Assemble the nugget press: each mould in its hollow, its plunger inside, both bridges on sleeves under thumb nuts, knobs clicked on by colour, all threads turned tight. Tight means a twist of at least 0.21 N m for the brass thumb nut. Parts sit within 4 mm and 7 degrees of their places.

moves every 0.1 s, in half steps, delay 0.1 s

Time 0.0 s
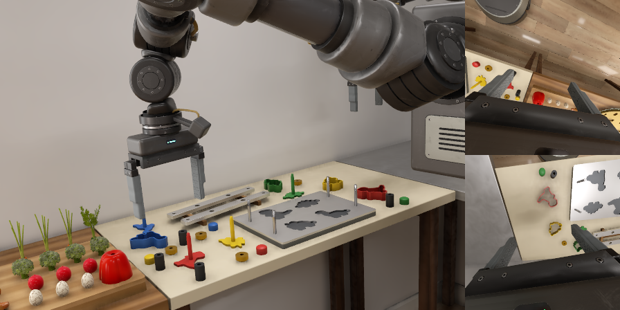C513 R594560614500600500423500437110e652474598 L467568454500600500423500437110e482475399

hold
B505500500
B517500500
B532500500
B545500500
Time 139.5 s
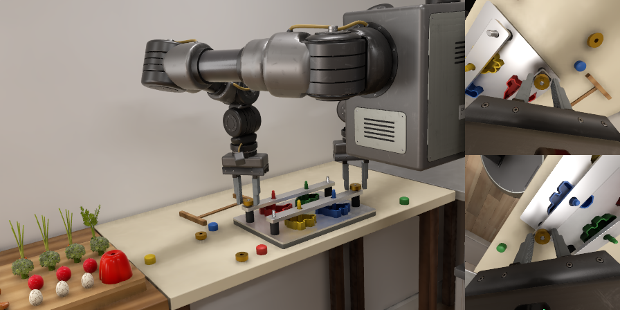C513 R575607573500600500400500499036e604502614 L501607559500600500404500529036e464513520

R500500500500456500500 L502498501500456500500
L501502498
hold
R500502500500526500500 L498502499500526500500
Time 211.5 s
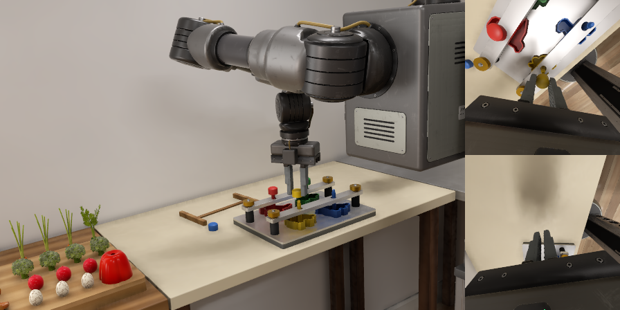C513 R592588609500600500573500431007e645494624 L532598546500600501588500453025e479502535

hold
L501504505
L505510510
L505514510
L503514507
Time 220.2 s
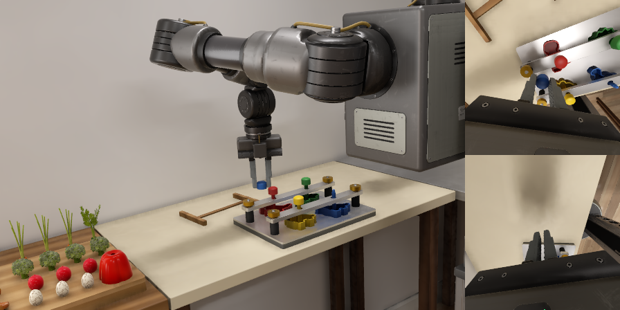C513 R592588609500600500573500431007e645494624 L514596561500600500600500499025e471502527

L624500500500496500500e596472574
L615500499
L604502497
L587504499499498497500
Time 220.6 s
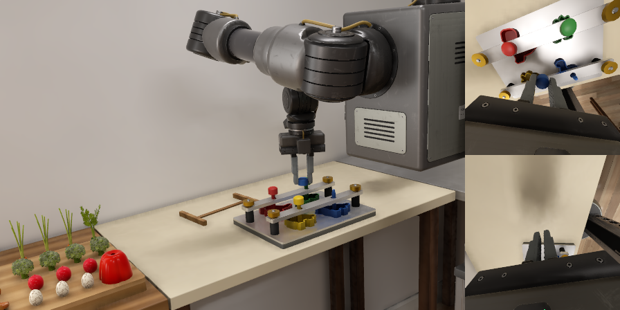C513 R592588609500600500573500431007e645494624 L541596561499600500600501502025e490499543

L566506500
L544508501
L528510500
L513508498500498500500
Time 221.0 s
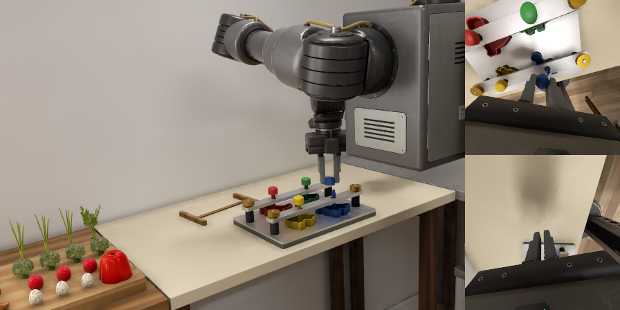C513 R592588609500600500573500431007e645494624 L556597561500600500600500503025e502502549

hold
hold
hold
hold
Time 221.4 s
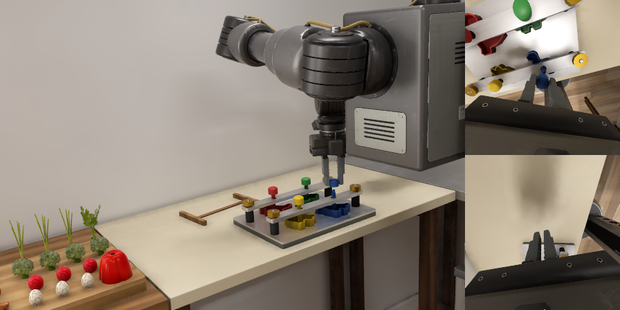C513 R592588609500600500573500431007e645494624 L557598561500600500600500504025e504503550

hold
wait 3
L500504507
L503508514
L503512514
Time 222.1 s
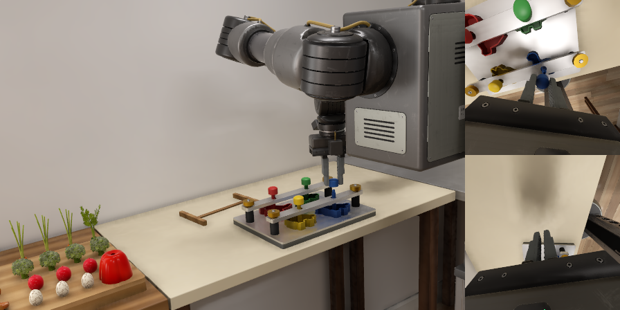C513 R592588609500600500573500431007e645494624 L557599561500600500600500504025e504503550

L502514508
L501516503
L500516500
L498514499
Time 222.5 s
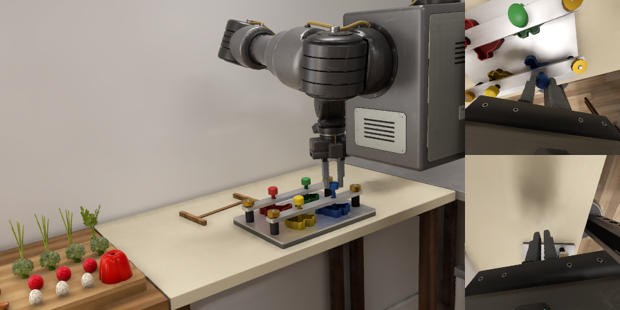C513 R592588609500600500573500431007e645494624 L558602563500600500600500503025e505506551

L500508500
L500504500
hold
hold
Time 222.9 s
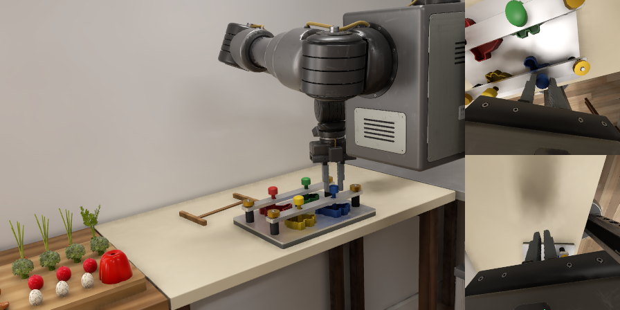C513 R592588609500600500573500431007e645494624 L558603563500600500600500503025e505507551

L500502500500500500511
hold
hold
hold
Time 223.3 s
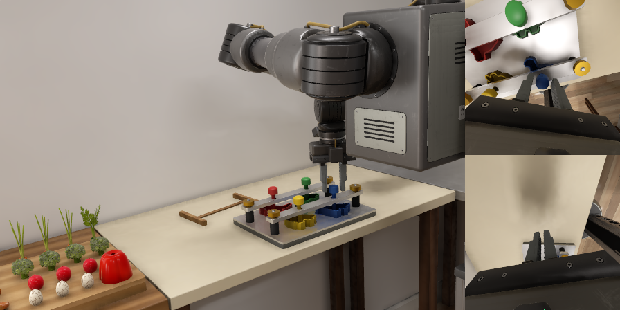C513 R592588609500600500573500431007e645494624 L558604563500600500600500503036e505507551

L501490498
L501470498
L498466499
L498482499
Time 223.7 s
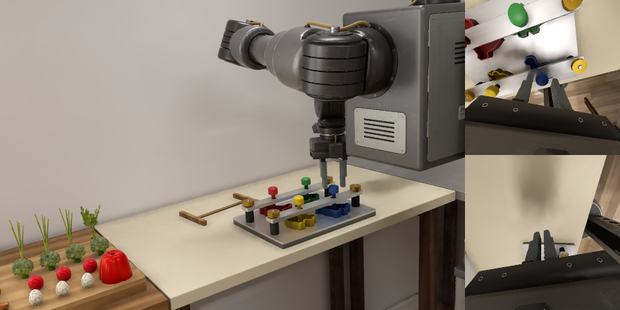C513 R592588609500600500573500431007e645494624 L558600563500600500600500504036e505505551

L500496500500500500473
hold
hold
hold
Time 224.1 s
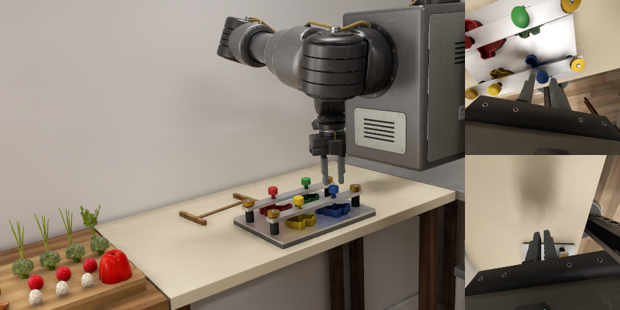C513 R592588609500600500573500431007e645494624 L558599563500600500600500504022e505503550

hold
hold
L500504500
L500508500
L500510500
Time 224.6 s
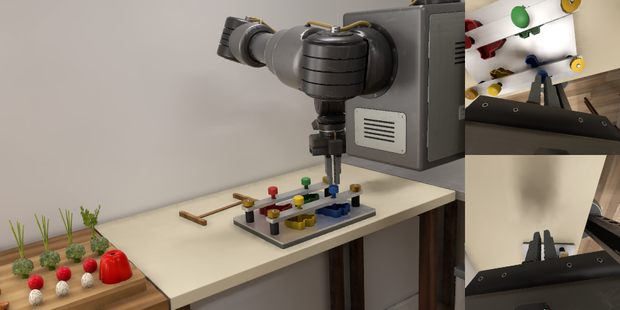C513 R592588609500600500573500431007e645494624 L558599563500600500600500504008e505504551

hold
hold
L501510498
L501518498
L501526498
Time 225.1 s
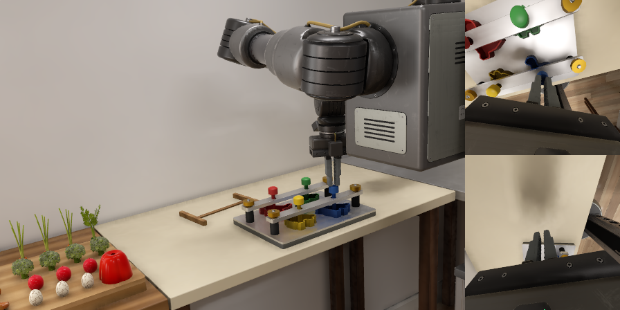C513 R592588609500600500573500431007e645494624 L558600563500600500600500504008e505504551

L498532499
L498532499
hold
hold
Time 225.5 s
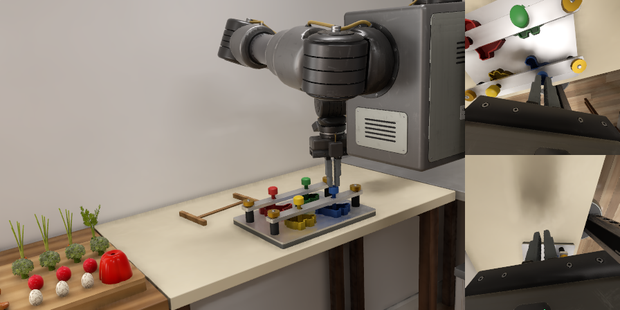C513 R592588608500600500573500431007e645494624 L558600563500600501600500504008e505505551

R498500503498500499540 L500510500e502500501
R498500503498500499540 L495490497498500499540e498482496
R498500503500500500540 L473476491500500500540e478476487
L446466481500500500540
R500498496 L414470469
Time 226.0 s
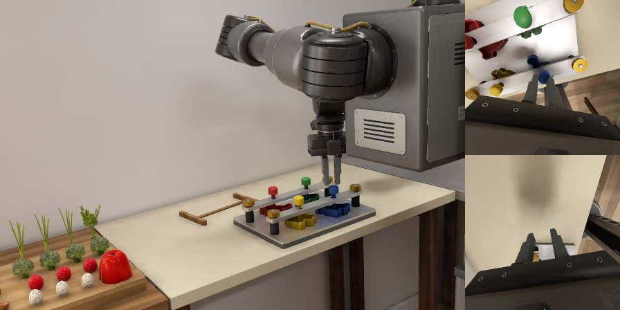C513 R592588609500600500573499431039e645494624 L555598563500600500600500504025e503502549

L385476462
L375484460
L370486460e396480409
L373486459
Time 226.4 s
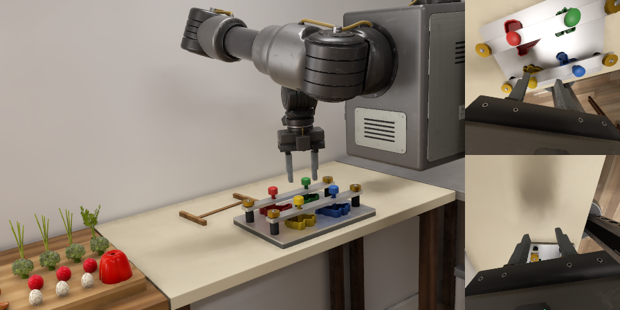C513 R592588609500600500573500431050e645494624 L533593555500600500600500504050e482497536

L376486458
L376488458
L378490459
L373492459e441494388
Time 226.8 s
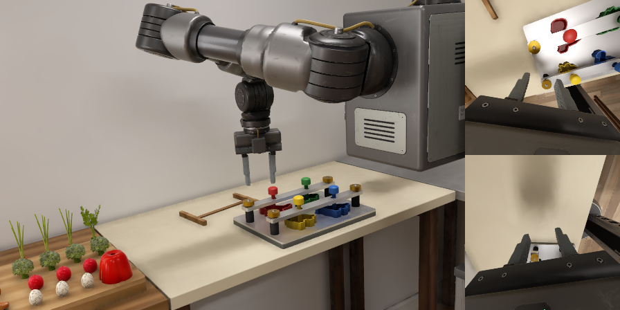C513 R592588609500600500573500431050e645494624 L506590547500600500600500503050e462495514

L379492460e455496396
L403494467e469500419
L430498477
L464500490
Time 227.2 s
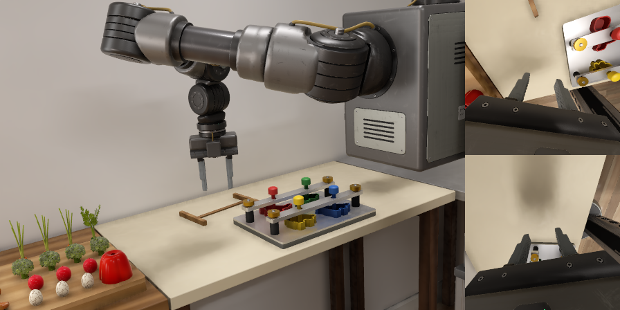C513 R592588609500600500573500431050e645494624 L481588539501600500600499504050e451494492

L488500497
hold
hold
hold
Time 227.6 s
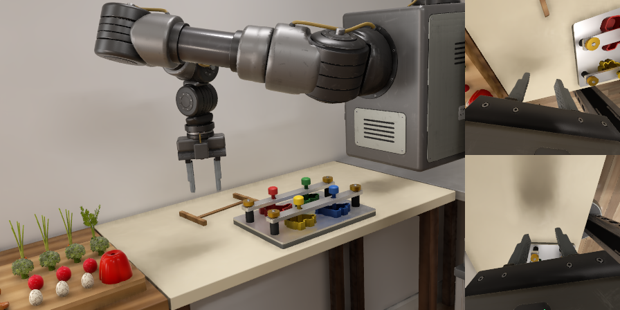C513 R592588609500600500573500431050e645494624 L476588537500600500600500503050e450495488

hold
hold
L502500501
hold
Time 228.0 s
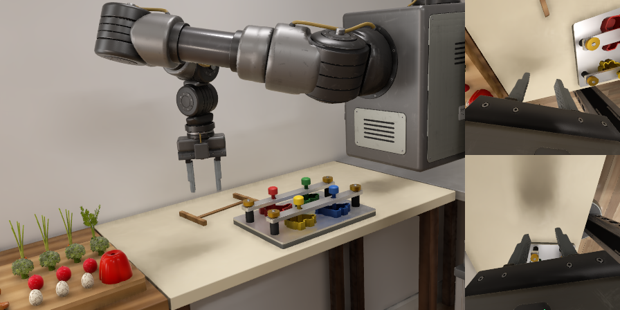C513 R592588609500600500573500431050e645494624 L476588537500600500600500504050e450495488

hold
hold
hold
hold
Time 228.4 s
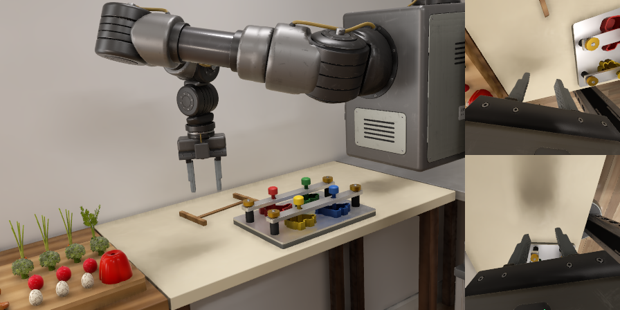C513 R592588609500600500573500431050e645494624 L477588537500600500600500504050e450495488

hold
hold
hold
hold
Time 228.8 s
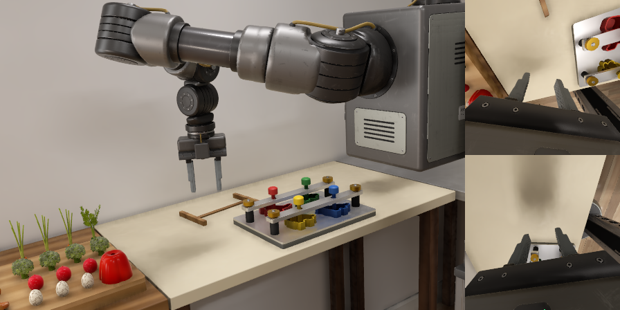C513 R592588609500600500573500431050e645494624 L477588537500600500600500504050e450495488

done
